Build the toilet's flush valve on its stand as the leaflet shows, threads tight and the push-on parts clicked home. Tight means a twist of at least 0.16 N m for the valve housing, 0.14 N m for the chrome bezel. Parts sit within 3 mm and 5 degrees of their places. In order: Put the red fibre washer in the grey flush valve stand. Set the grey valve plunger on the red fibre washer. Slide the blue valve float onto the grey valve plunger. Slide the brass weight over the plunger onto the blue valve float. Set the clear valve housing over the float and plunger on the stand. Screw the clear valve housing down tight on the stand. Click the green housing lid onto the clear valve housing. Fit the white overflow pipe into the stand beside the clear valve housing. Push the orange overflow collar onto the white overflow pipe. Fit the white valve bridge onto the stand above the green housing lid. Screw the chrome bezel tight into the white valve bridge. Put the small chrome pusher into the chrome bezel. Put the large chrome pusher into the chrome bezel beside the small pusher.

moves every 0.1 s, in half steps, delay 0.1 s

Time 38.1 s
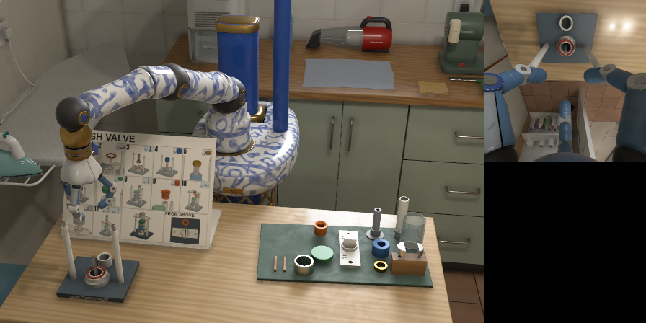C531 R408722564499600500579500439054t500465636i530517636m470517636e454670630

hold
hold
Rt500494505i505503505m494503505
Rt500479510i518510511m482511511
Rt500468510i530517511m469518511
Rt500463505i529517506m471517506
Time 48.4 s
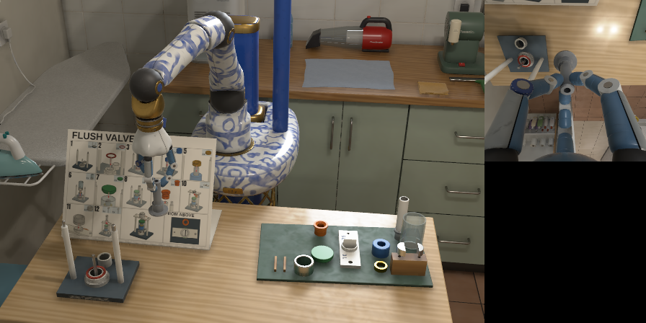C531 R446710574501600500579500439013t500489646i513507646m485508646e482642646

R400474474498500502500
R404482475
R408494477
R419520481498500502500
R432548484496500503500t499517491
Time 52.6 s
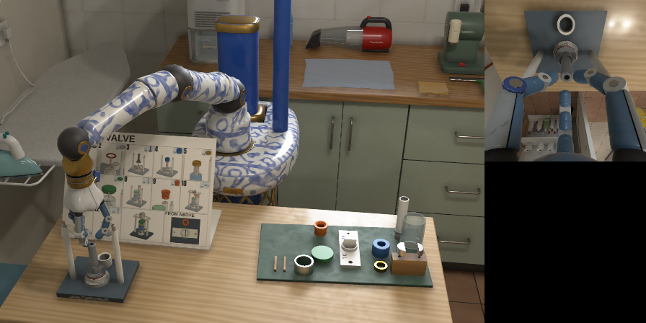C531 R408739564502600498579497438029t500479646i519511646m479512647e457670629

R544416506500492500500i502501500
R571440511500488500500t500496500m499501500
R594472515502486500500t500497500i501501500m499500500e571436523
R605498515502484500500i501501500e576442524
R608516514502482500500t500498500i502501500m499501500e568450528
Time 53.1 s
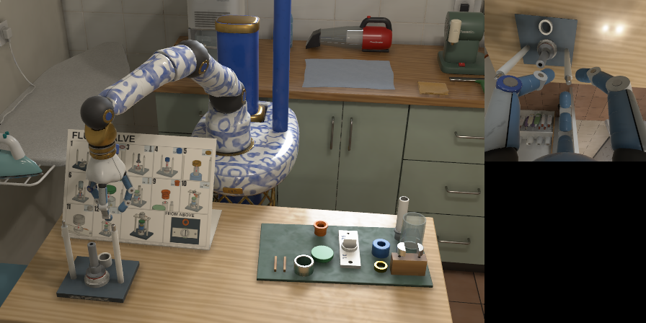C531 R425724567501600498584498447035t500475646i522512647m478513647e468656634

R607522517500482500500m499501500e560458529
R607524517500482500500t500498500i502501500m498501500
R607524515502482500500t500499500
R607524515502482500500t500499500
R608524514502480500500t500499500m499501500
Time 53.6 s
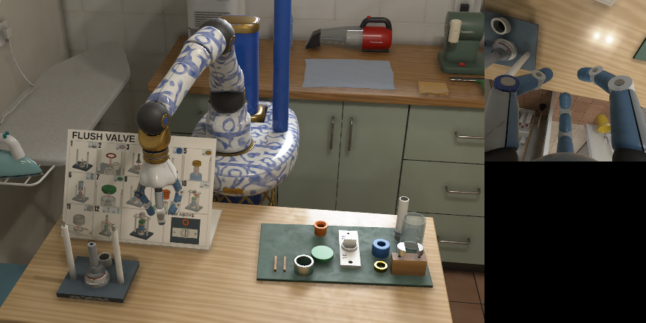C531 R454730571501600498592498462039t500472646i524514647m476514647e484645643

R609522516500480500500t500498500i501501500m499501500
R608522514500482500500
R607524517502482500500i502501500m498501500
R609524516502482500500t500499500
R609524516500482500500t500499500i502501500e543498510
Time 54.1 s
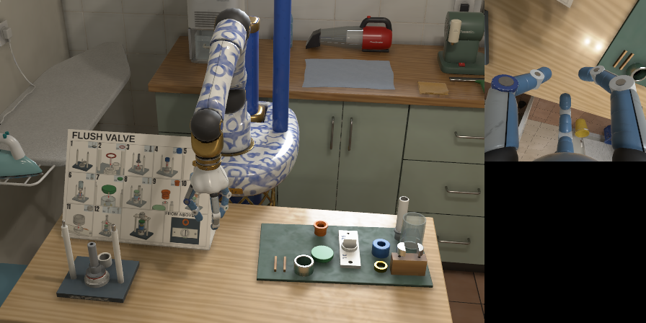C531 R484737576501600499598499479043t500470646i525515647m474515647e494640649

R608524514500482500500t500499500
R608524514500482500500t500498500m499501500
R607524517502482500500
R607524517502482498500t500498500i502501500m498501500
R609524516500482498500
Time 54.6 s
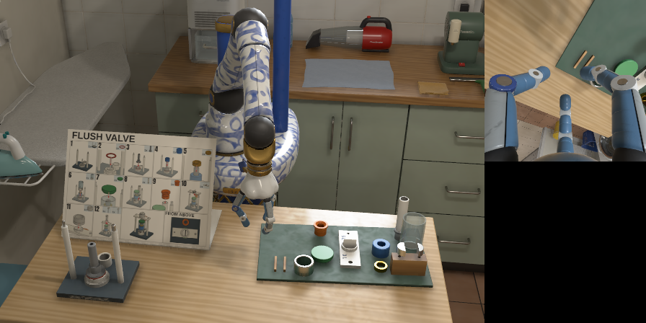C531 R513743580500600500600500496047t500468646i527516647m473516647e505641651

R609524516500482500500t500499500m498501500
R609522516500482500500t500499500
R609524516500480500500t500498500i501501500e550520497
R607524517500480498500e553524498
R609524516500482498500i502501500m499501500e548528497
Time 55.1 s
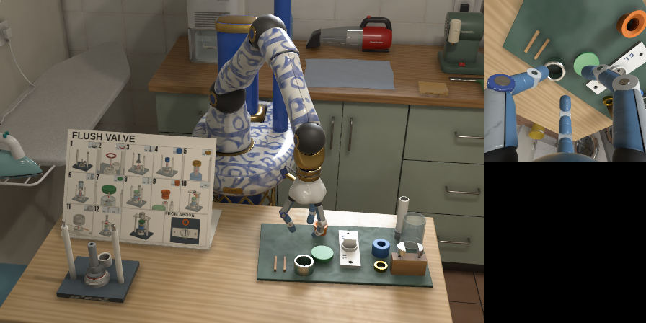C531 R543750584500600500599500514052t500466646i529517647m471517647e517645650

R607524517500482500500t500499500
R609524516500482500500t500499500i502501500m498501500
R607524517500482498500t500499500
R607524517500482498500t500498500
R603524517500482500500
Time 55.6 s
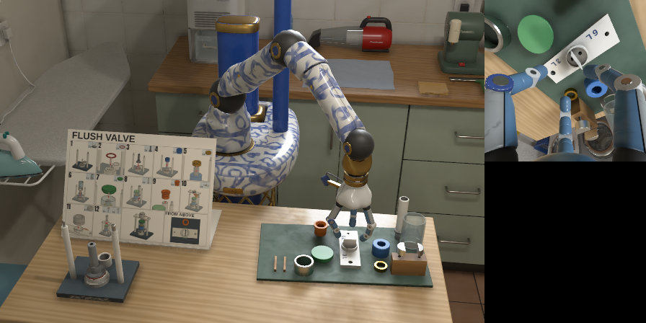C531 R572757588500600500595500530056t500464646i531518647m469518647e531655648

R594522515500484500500t500499500
R567526510500488498500
R536528506
R513518502498498498500
hold
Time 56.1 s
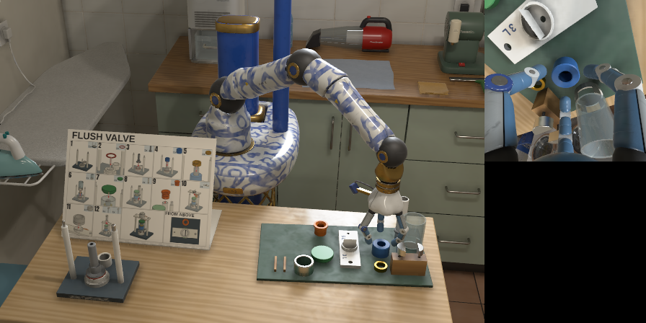C531 R590764591499600501592500540057t500463647i531518647m469518647e541667646

hold
hold
R500500500
hold
R500506500
R500518498
